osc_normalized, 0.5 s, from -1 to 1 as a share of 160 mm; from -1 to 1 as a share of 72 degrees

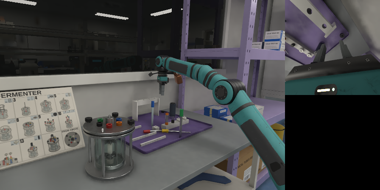R 1008 -124 968, 0 1 -100, 87 -50 -1, 43. Base. Camera 18 842 1212, 77 -61 -19, -62 -78 2

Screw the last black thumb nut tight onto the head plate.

[0.089, -0.154, -0.533, 0.003, 0.001, -0.011, 0.22, 0.000, 0.000, 0.000]
